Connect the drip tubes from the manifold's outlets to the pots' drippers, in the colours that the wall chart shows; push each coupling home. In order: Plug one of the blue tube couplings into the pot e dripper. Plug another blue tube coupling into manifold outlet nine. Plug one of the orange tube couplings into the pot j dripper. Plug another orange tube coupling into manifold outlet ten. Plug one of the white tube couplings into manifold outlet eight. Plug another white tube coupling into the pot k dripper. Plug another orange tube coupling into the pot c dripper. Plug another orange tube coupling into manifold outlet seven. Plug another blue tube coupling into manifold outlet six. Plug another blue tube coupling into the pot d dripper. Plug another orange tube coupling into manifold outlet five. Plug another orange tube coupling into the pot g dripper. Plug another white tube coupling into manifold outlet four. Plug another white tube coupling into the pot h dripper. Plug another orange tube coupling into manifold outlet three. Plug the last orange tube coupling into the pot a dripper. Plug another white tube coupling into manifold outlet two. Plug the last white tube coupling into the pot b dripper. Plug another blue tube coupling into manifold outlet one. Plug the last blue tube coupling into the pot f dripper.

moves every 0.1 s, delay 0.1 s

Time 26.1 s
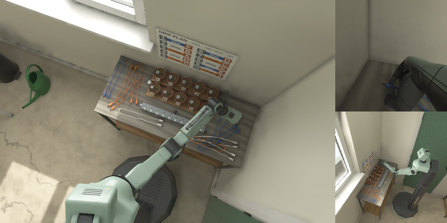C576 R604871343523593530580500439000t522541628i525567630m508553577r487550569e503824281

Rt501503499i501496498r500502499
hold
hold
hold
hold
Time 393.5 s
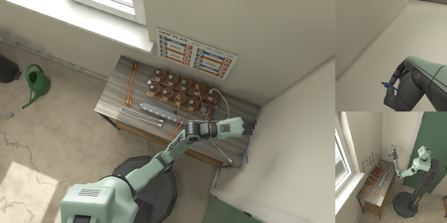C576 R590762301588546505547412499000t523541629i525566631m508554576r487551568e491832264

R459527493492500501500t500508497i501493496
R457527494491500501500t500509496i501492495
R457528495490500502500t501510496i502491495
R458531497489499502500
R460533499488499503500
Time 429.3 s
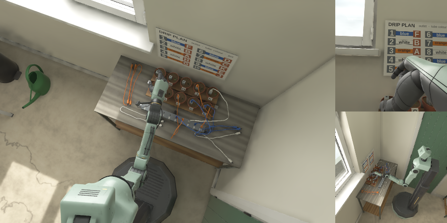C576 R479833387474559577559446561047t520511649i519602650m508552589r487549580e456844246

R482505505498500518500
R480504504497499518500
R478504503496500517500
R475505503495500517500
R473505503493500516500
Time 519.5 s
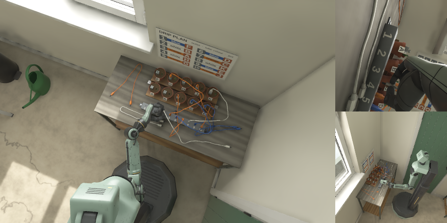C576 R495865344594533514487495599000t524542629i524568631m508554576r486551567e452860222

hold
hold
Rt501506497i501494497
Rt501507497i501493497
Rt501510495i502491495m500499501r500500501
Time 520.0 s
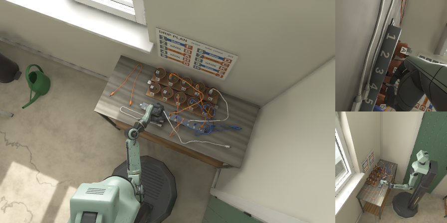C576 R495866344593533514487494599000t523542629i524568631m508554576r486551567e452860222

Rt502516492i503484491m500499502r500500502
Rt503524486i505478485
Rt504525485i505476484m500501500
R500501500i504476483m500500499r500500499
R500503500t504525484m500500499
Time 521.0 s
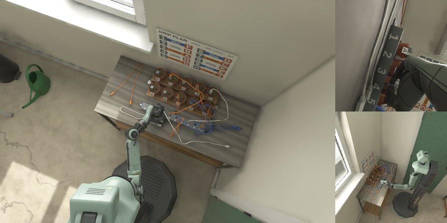C576 R495868344594532514487494599000t523543628i524567631m508554576r486551568e452860221

R501515498t504525485
hold
R502510498
R502509498498500500500
hold
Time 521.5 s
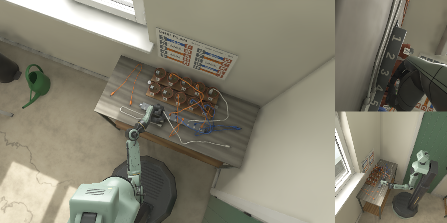C576 R495869344593533514487493599000t520544628i524568631m508554576r486551568e452860221

hold
R501506500
R500503501t504519490i504480488
R500502501t501507497i501493497
Rt500500499i499500500
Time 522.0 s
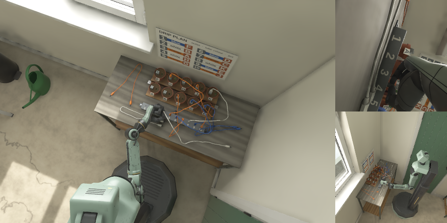C576 R495869344593533514487495599000t521543628i525568631m508554576r486551568e452860221

Rt500500499i500501500
Rt500500499i500501500
Rt500499500i500501500
R501501501t500497500i499503500
Rt501493501i499508499m500499504r500499503
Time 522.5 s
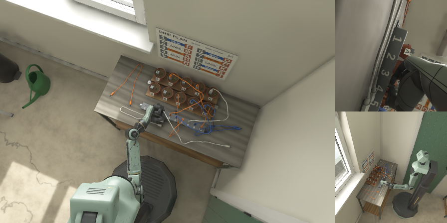C576 R495870344593533514487495599001t520541628i524570632m508554576r486551568e452860221

Rt502493501m500499507r501498507
Rt502496500i500504499m500500507r501497508
R499499500i500501500m500500507r500498508
R496497499t501499500i500502500m500500506
R492495498m500499505r500500503
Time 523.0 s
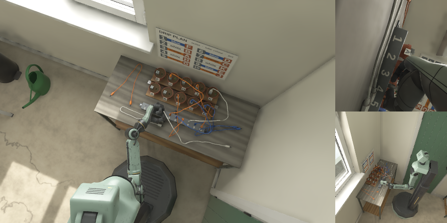C576 R495870344593533514487495599011t522535628i524577631m508553585r486548577e452860221

R488492498
R485489498m500500502
R486489498r500500501
R489491499
R494495500
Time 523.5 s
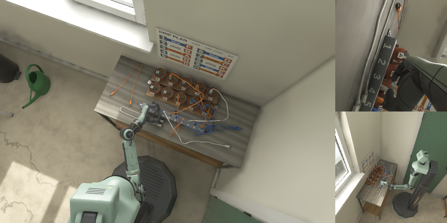C576 R487864343593533514487495599013t522534629i523579631m508553590r487548580e453860222

R498498500
hold
hold
R500499500
R500495500e500495500
R500488500e500487500
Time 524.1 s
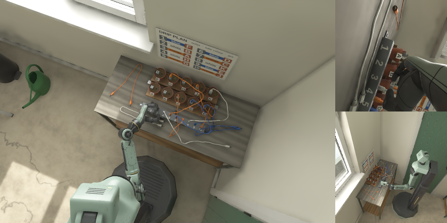C576 R487863343593533514487495599013t523534629i523579631m508553590r487548580e453860222

R500481500e500481500
R500476500e500479500
R500474500e500479501
R501478500e500479500
R501480500e500479500
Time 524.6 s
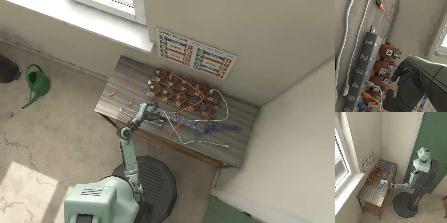C576 R487851343593533514487495599013t523534629i523579631m508553590r487548580e453851223

R500480500e500479500
R500480500e500479500
R500484500e500479499
R500491500e500485498
hold
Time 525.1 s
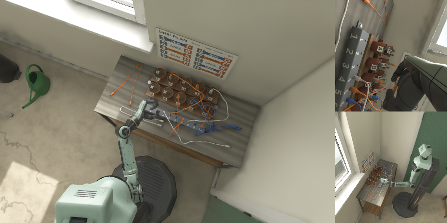C576 R487841343593533514487495599013t523534629i523579631m508553590r487548580e453839222

hold
hold
hold
hold
R504499500503502501500
R508498501506505502500
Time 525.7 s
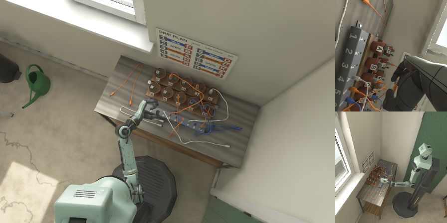C576 R487841343593533514488494599013t523534629i523579631m508553590r487548580e453837222

R513497501508507503500
R517496501510509503500
R519496501511510503500
R520495501513511504500
R522495500513511504500
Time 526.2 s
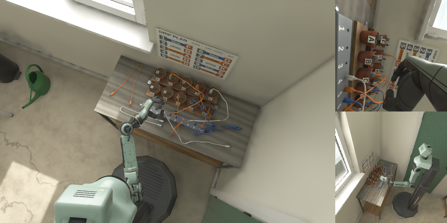C576 R496839343593537505504476597013t523534629i523579631m508553590r487548580e452838225

R522495500513511504500
R522496499514511504500
R522496499514511504500
R523497498513511504500
R523498498513511504500
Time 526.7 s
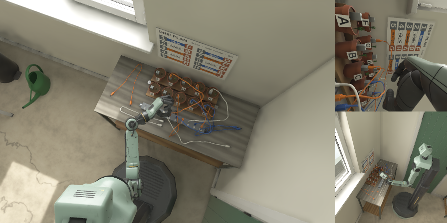C576 R510837342589546495529451582013t523534629i523579631m508553590r487548580e452838232

R522498499514511503500
R522498498514511503500
R522499498514511504500
R523500497514511504500
R523501497513511504500
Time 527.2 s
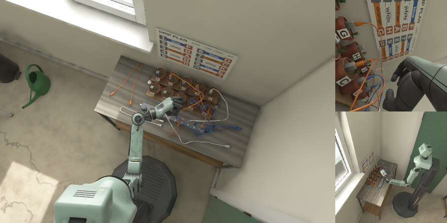C576 R521837341584553491547436561013t523534629i523579631m508553590r487548580e452837239

R523501497513511504500
R522502497514510503500
R522503496514510503500
R523503495514511503500
R523503495513512504500
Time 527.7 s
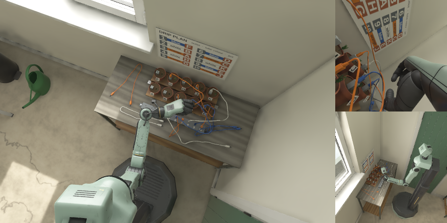C576 R535839339577563490563427528013t523534629i523579631m508553590r487548580e455836248

R522504494513512504500
R521504493513511503500
R522504492513511503500
R522505492513512503500
R521505491513513502500
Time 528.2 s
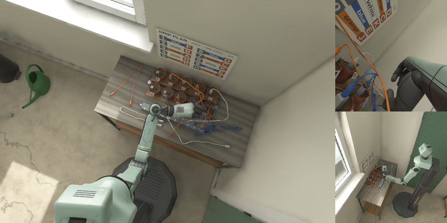C576 R546842335571570491570428497013t523534629i523579631m508553590r487548580e458835254

R520506490512513502500
R520506489512512503500
R519506488512513503500
R518505487512513502500
R518506486512513502500
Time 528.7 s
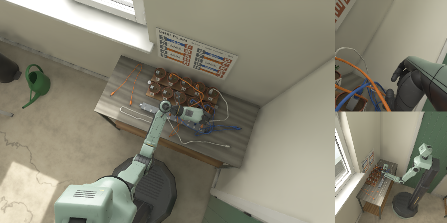C576 R557845329566575491568436463013t523534629i523579631m508553590r487548580e464832261

R518507485511514502500
R517507484511514503500
R515507484511514503500
R514508483510515503500
R514508482510515502500
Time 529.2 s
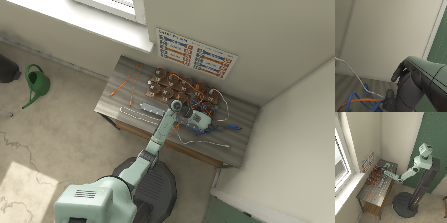C576 R566850320560580492557451434013t523534629i523579631m508553590r487548580e470830266

R514509482509515502500
R513508482509515503500
R512509481509515503500
R512510481509515503500
R512511482509515504500
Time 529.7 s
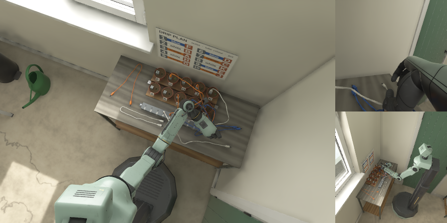C576 R573856309553584491534469411013t523534629i523579631m508553590r487548580e480826270

R512511482509516504500
R511512482508516503500
R511512482508515503500
R511513483509515504500
R512513484508515504500
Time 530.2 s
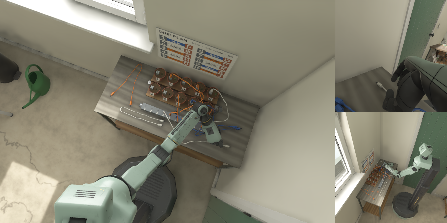C576 R579863299544589491507487401013t523534629i523579631m508553590r487548580e489822271

R512513485508515504500
R510511487507514503500
R508510489506511503500
R506508492505508502500
R504505494503506501500
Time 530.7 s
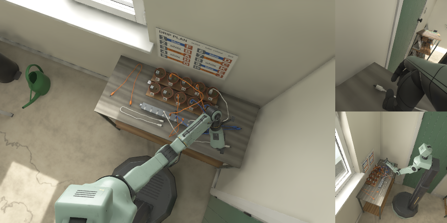C576 R584869293538592492485498401013t523534629i523579631m508553590r487548580e498817272

R502502497
hold
hold
hold
R506504499
R511510498501499501500
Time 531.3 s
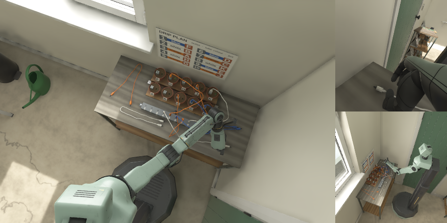C576 R586871291537592492481500402013t523534629i523579631m508553590r487548580e501816272

R514515497
R514517497
R509518498500499500500
R504516500
R500513500
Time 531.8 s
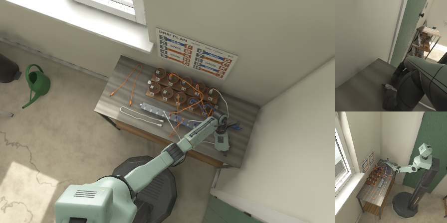C576 R591880290536593493482500402013t523534629i523579631m508553590r487548580e506811273

R500508501
hold
R499504500
Rt500501500i500499500
Rt499504501i500496501
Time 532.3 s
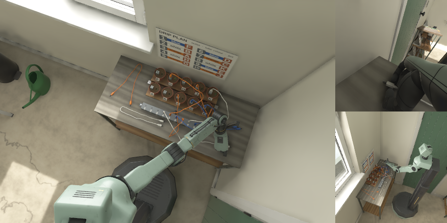C576 R591881290537593494483500402012t523534628i524579630m508553590r487548580e506811274

hold
Ri500496501
Ri500495500
Rt499502500i500495500
Rt499502500i500495500
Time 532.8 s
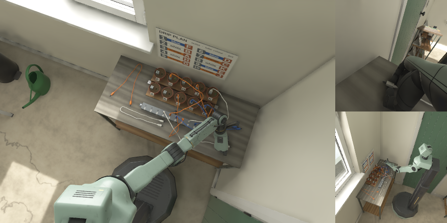C576 R591881291537593494483501402006t523538628i524573630m508553590r487548580e506811274

Rt499503500i500495500
Ri500495500
Rt499498500i500500501
Rt500502499i501498499m500500499r500500499
Rt500505498i501495497m500499496r500500496
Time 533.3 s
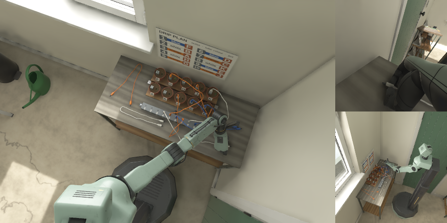C576 R591881291537593494482500402002t523539628i525568630m508553590r487548580e506811274

R500502500t500509497i501493496
R500497499t500508497m500500496r500500496
R500491499t500509497i501492497m500500496r500500497
R500481500t501505498i501495498m500500496r500500497
R499476500t501503499i501497499m500500496r500500497
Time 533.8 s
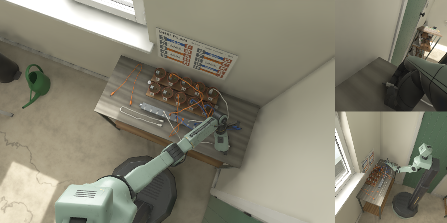C576 R591879290536593494483500402000t522541628i525567630m508552584r487548574e506812273

R499479500i501496498m500500496r500501497
R500484500t501505499i501495498m500500496r500501497
R501491500t500504499i500496498m500500496r500501497
Rt500503499m500501497r500501497
R500500500r500501498
